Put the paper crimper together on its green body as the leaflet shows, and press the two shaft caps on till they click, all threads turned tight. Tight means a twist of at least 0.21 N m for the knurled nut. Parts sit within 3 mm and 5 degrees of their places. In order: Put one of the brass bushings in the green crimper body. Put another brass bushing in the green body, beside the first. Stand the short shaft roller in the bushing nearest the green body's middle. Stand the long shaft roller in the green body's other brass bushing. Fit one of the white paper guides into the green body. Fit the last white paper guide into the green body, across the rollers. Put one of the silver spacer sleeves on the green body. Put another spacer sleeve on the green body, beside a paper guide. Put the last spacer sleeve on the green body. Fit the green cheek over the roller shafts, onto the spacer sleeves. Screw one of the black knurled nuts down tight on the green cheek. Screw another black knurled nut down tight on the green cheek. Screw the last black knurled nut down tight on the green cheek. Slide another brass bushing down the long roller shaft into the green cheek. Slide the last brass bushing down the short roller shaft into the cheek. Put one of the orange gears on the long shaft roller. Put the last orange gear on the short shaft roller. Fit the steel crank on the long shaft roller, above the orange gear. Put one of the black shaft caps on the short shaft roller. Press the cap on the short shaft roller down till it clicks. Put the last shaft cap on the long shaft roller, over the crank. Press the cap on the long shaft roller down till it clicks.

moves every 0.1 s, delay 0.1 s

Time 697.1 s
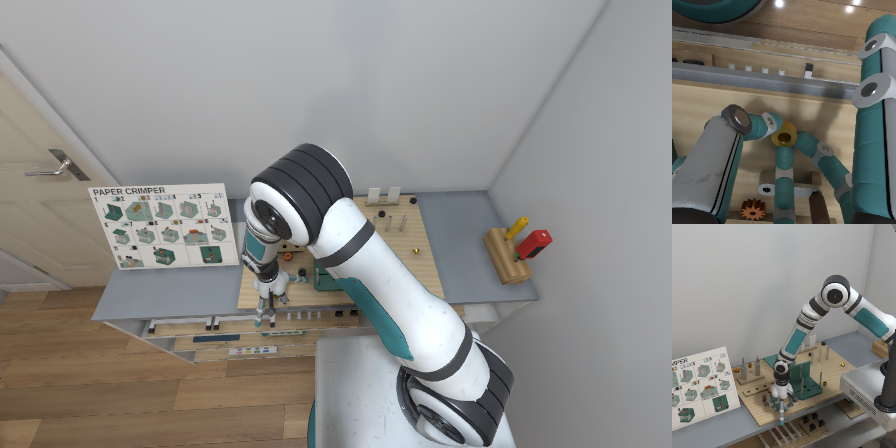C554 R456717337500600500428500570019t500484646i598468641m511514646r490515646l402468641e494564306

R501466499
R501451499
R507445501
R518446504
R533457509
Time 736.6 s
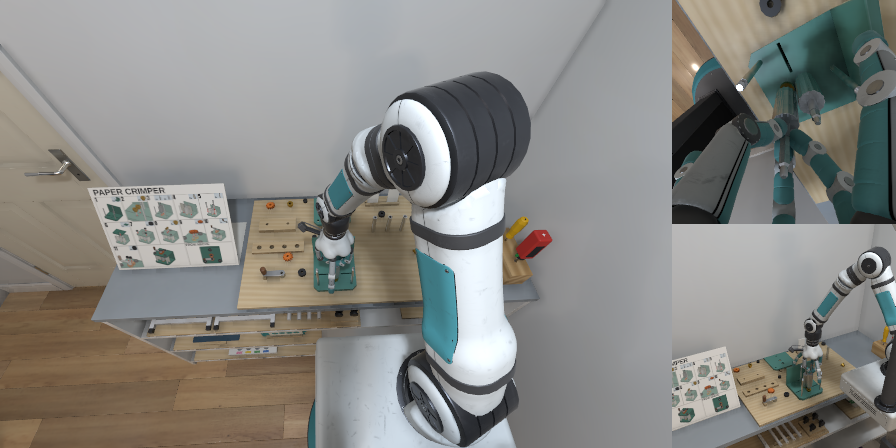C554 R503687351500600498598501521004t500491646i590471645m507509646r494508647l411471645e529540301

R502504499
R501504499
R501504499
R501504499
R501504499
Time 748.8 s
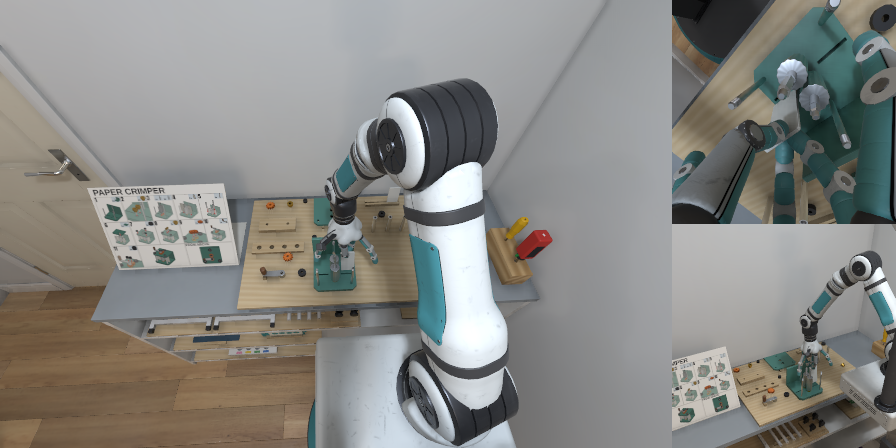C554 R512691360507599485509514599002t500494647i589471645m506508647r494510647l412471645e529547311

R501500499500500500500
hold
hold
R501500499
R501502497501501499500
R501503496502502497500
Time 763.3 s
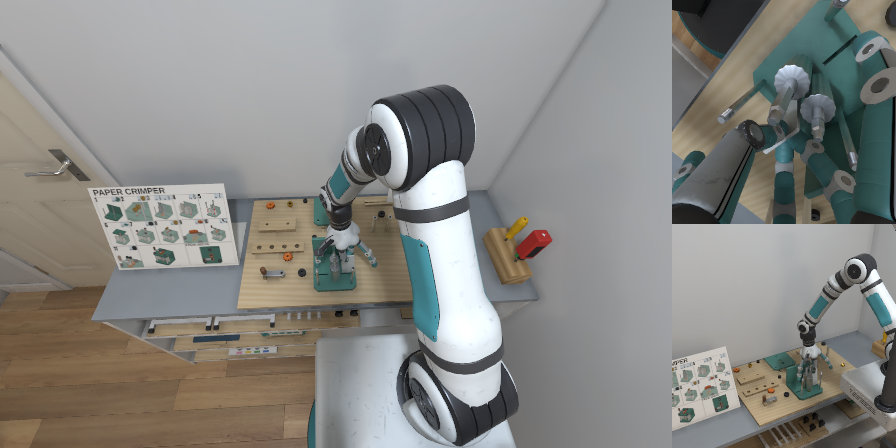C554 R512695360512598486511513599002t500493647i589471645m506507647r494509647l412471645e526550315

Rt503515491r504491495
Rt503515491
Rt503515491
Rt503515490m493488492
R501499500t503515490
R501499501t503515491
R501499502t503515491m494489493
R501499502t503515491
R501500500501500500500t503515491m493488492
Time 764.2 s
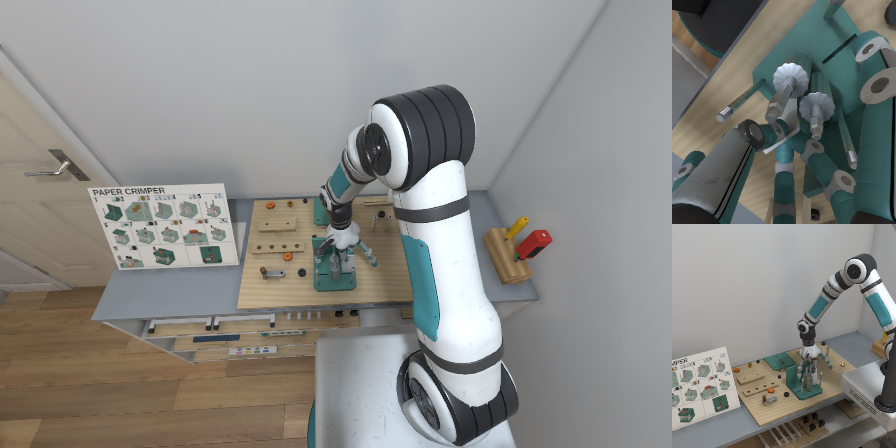C554 R512695361512598486511513599002t500493647i589471645m506507647r494509647l412471645e527550315

R501501497503500500500t503515491
R501502494504500500500t503515491
R501503493504500500500t503515491m494489493
R502504493504500500500t503515491
R501499501499500500500t503515491
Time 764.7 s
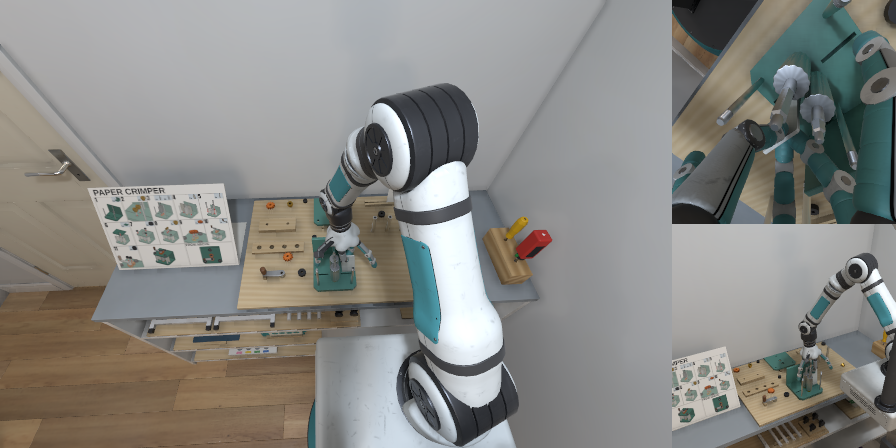C554 R512695360513599490511508599002t500493647i589471645m506507647r494509647l412471645e526549313

Rt503515491
Rt503515491m493488492
Rt503515491m494489493
Rt503515491
Rt503515491
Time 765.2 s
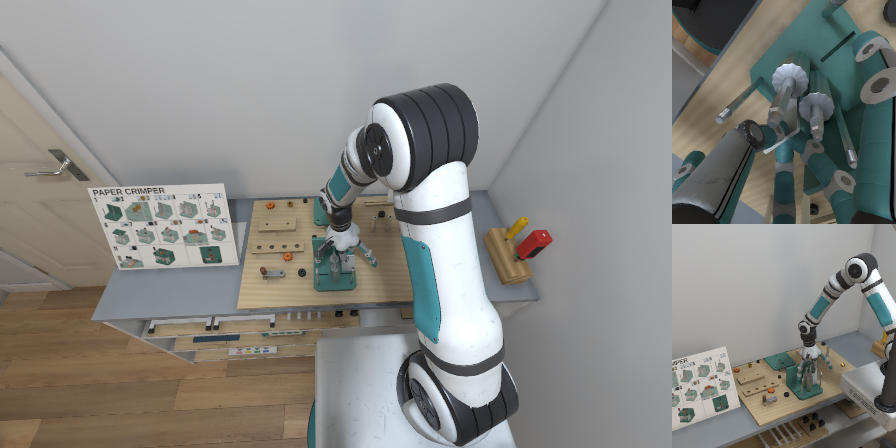C554 R512695360513599490511509599002t500493647i589471645m506507647r494509647l412471645e526549313

R501499499t503515490m494488492
R501495499499500500500t503515490
R501491500498500500500t503515490
R500489502498500500500t503515491m494489493
R500491502t503515491
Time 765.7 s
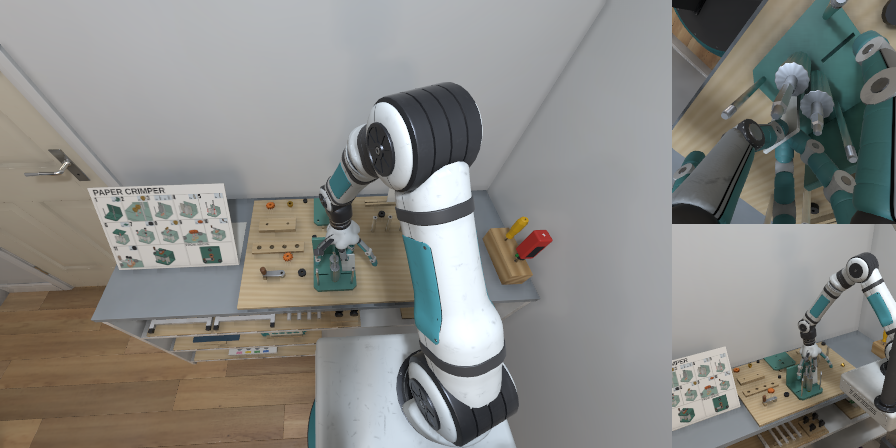C554 R511692360513598487511511599002t500493647i589471645m506507647r494509647l412471645e527548313

Rt503515491
R501498500t503515491m493488492
Rt503515491
Rt503515491
Rt503515490
R501501498500500501500t503515490
R501503496t503515490
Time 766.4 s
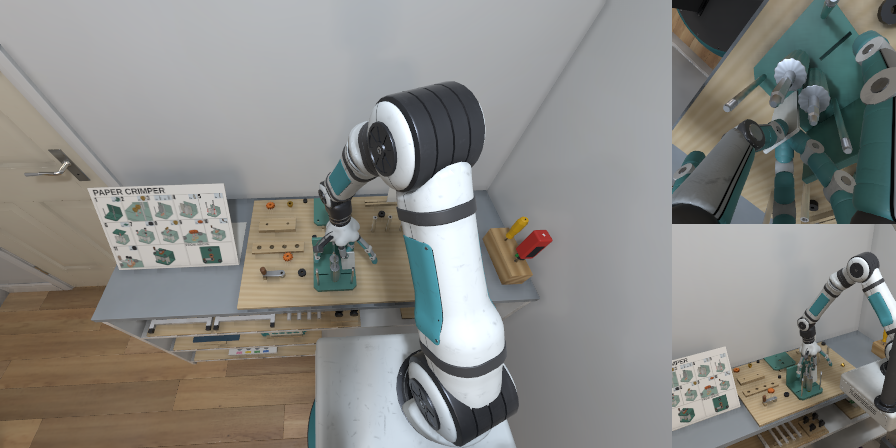C554 R511691361513598487511512599002t500493647i589471645m506507647r494509647l412471645e527548312

R501504496500500501500t503515491m494489493
R500504496t503515491
R500504497500500501500t503515491r505492494
R501505498t503515491m493488492
R502505498t503515491
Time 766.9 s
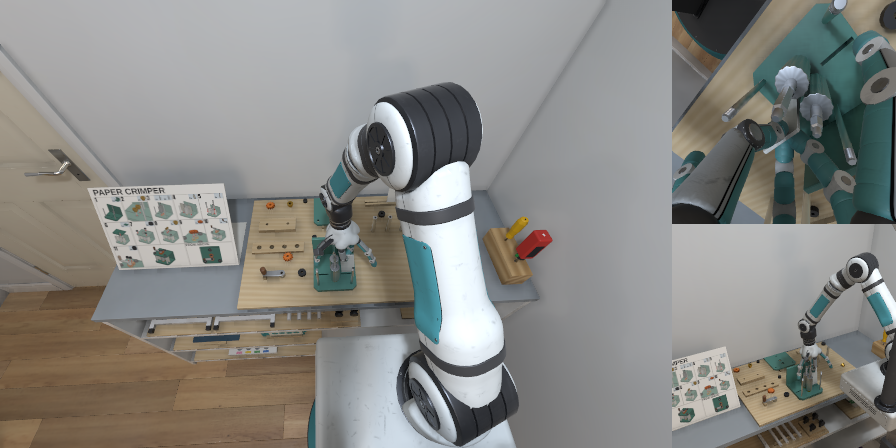C554 R511694360511599487511512599002t500493647i589471645m506507647r494509647l412471645e527549313

R501504499t503515491m494489493
R501502499t503515491
R501499499t503515491
Rt503515491
Rt503515491r505491495
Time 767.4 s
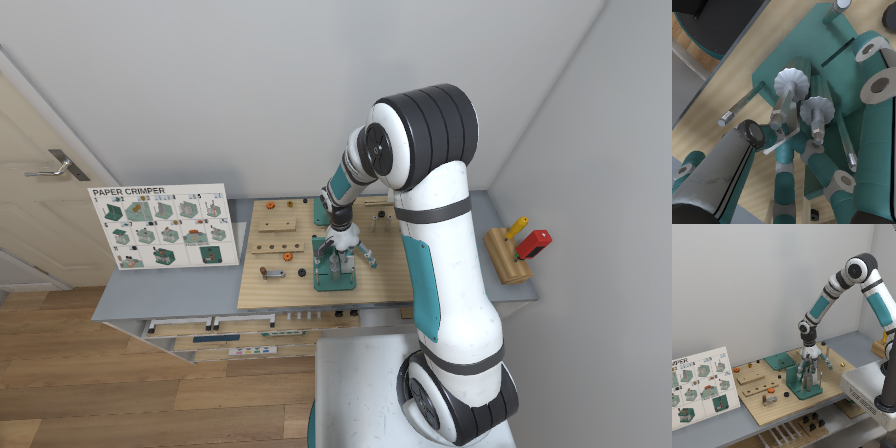C554 R511695359511599487511512599002t500493647i589471645m506507647r494509647l412471645e527550314

Rt503515491
Rt503515491
Rt503515491
Rt503515491
R501499500t503515491
R501499502t503515491
R501500503t503515491m494488492
R500500502501500500500t503515491
R500500499502500501500t503515491
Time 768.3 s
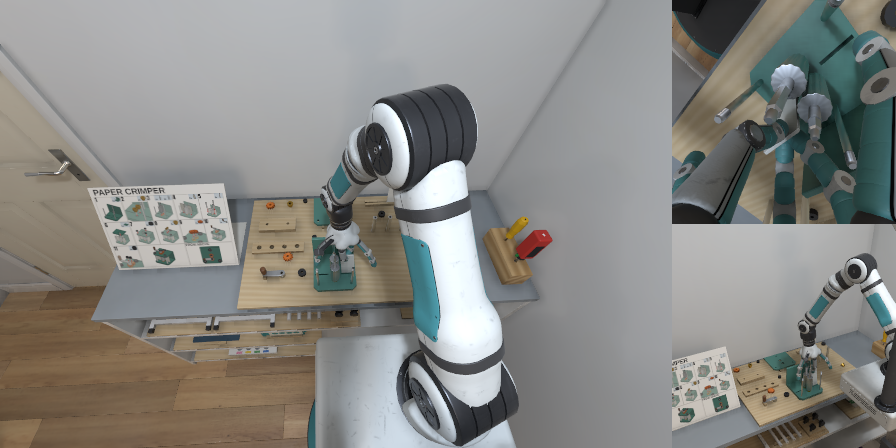C554 R511695360511599487511512599002t500493647i589471645m506507647r494509647l412471645e527550314

R501501496503500501500t503515491m494489493
R502502494504500500500t503515491
R502503493505500500500t503515491
R501499500500500500500t503515491
Rt503515491
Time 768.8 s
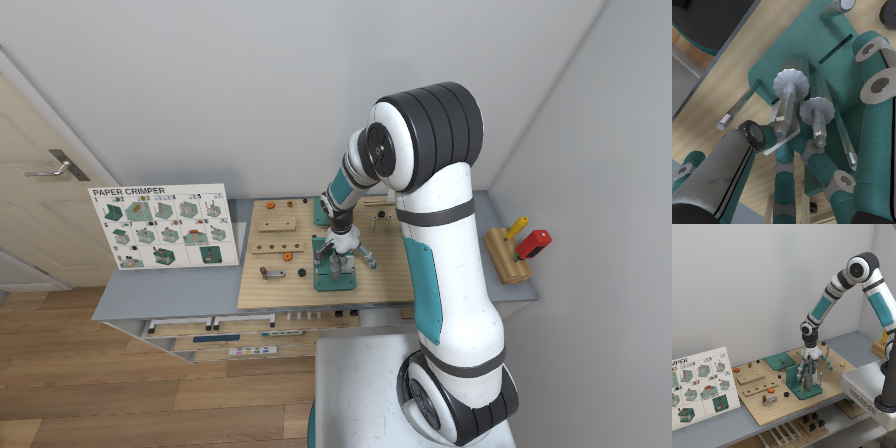C554 R511695360511599492511507599002t500494647i589471645m506507647r494509647l412471645e527548313

Rt503515491m494488492
Rt503515491
Rt503515491
Rt503515491
Rt503515491
R501496499499500500500t503515491
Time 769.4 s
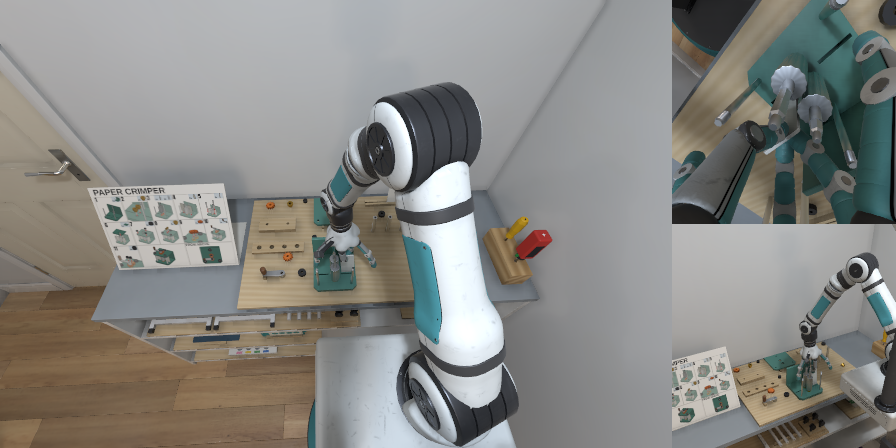C554 R511695360511599491511508599002t500494647i589471645m506507647r494509647l412471645e527549313

R501492499498500500500t503515491
R501490500498500500500t503515490
R502490502t503515490
R502493502t503515490
Rt503515491
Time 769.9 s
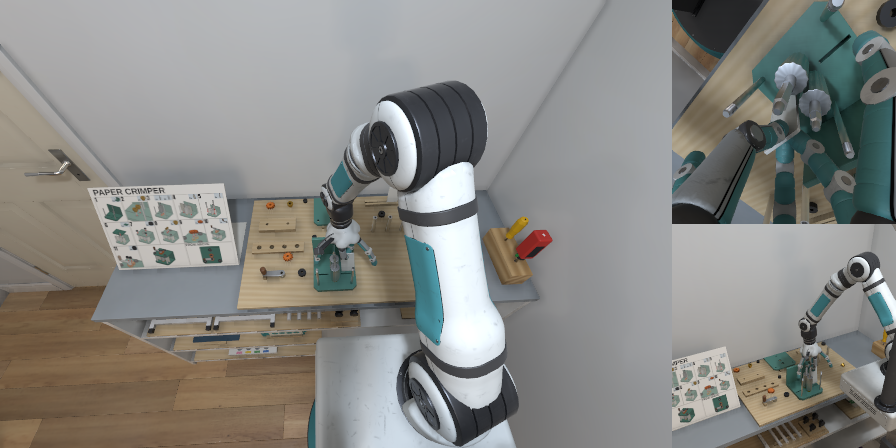C554 R511692360511599488510510599002t500494647i589471645m506507647r494510647l412471645e528548312

Rt503515491
Rt503514491
Rt503515491
R501501498t503515491m493488492
R502502497501501501500t503515491
R502503496t503515491
R502503497502500501500t503515491
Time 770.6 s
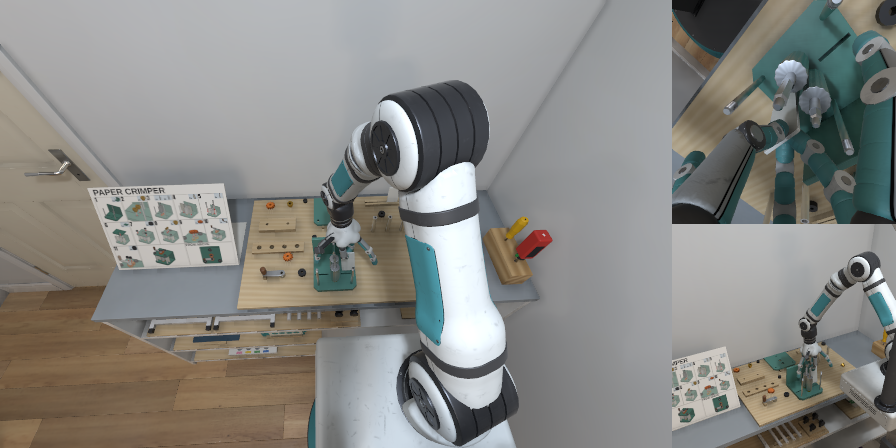C554 R512692360510599489511510599002t500494647i589471645m506507647r494509647l412471645e528547312

R502503497502500501500t503515491
R502503496t503515490
R502503497t503515490
R501504499t503515491
R501504500t503514491m494488492
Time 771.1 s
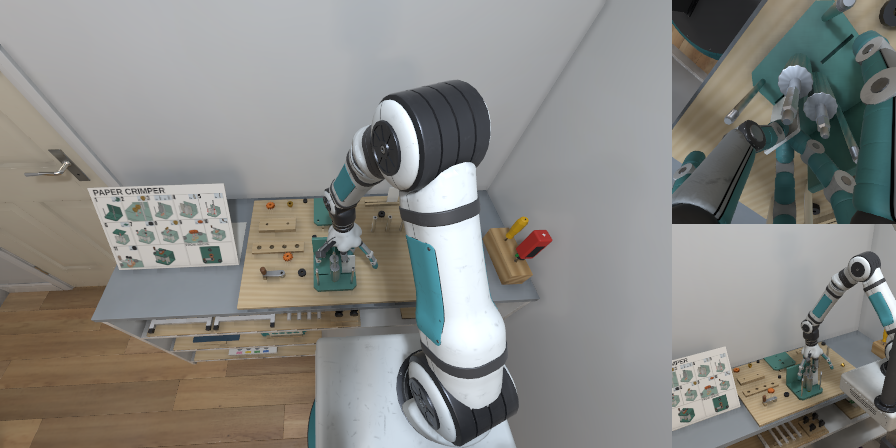C554 R512694359509599491511508599002t500494647i589471645m506507647r494509647l412471645e528548312

R501504499t503514491
R501502499t503515491
R501499499t503514491
Rt503514491
Rt503514491
Rt503514491
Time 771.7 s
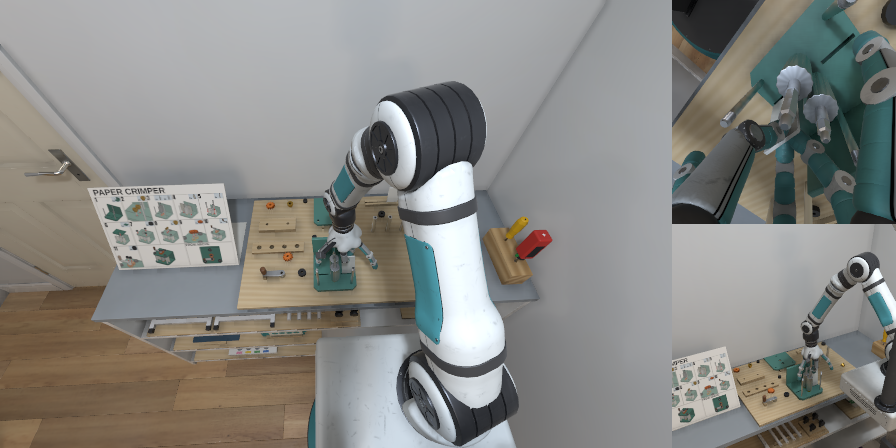C554 R512695359509599491511508599002t500494647i589471645m506507647r494509647l412471645e528548313

Rt503514491
Rt503514491
Rt503514491
R501499500t503514491
R500499502t503514491
R500499502t503515491m493488492
R501500502501501500500t503514491
R502500499502501500500t503514491
R501501496503500501500t503514491
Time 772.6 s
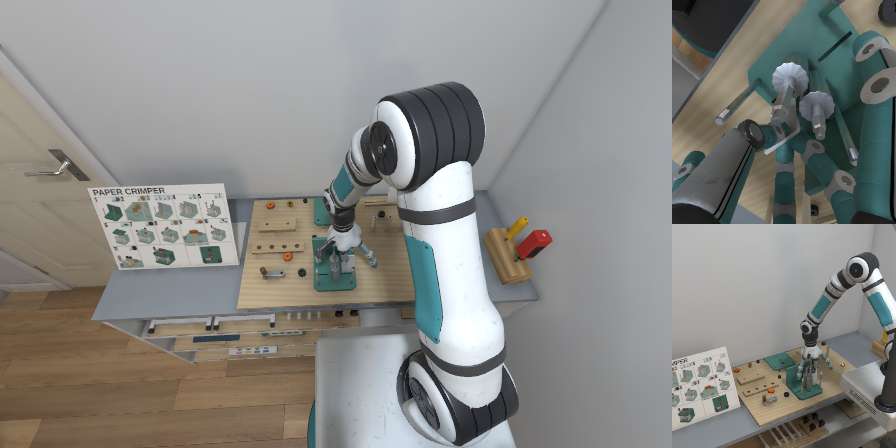C554 R512695360509599491512508599002t500494647i589471645m506507647r494509647l412471645e528549313

R501502494504500501500t503514491
R501502493505500500500t503514492m494489493
R501503492505500500500t503514492
R501499500500500500500t503514492
R501499503499500500500t503514491
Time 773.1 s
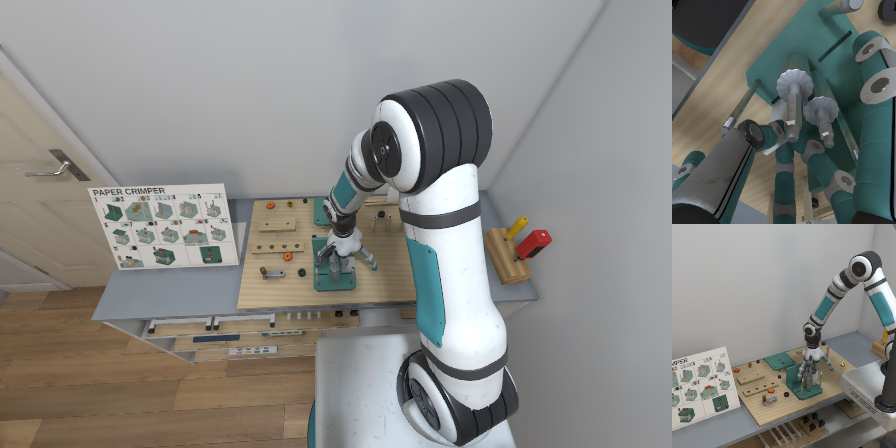C554 R512696358509600499512500599002t500494647i589471645m506507647r494509647l412471645e528546310

R501501502t503514491m493487491
Rt503514491m494488492
Rt503514491
Rt503514491m494489493
Rt503514491
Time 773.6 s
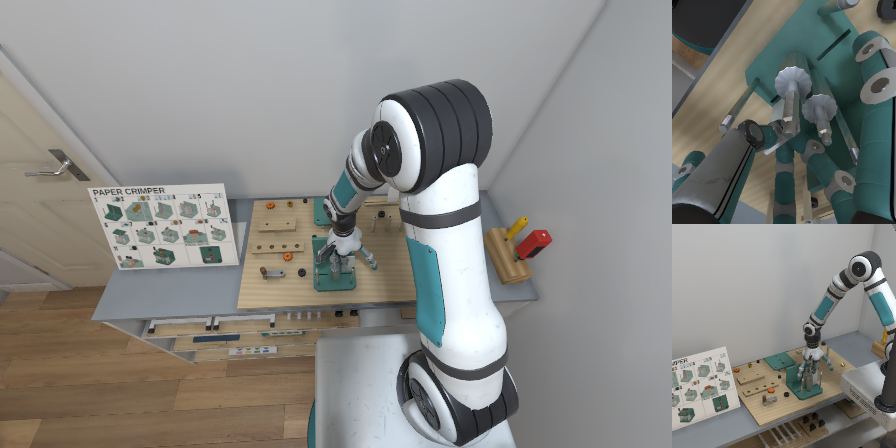C554 R512695359509600498512501599002t500494647i589471645m506507647r494509647l412471645e528547311

R501497499499500500500t503514492
R501492499496500500500t503514492
R501488502496500500500t503514491m493487492
R500488505t503514491
R500492504t503514491
Rt503514491m493488492
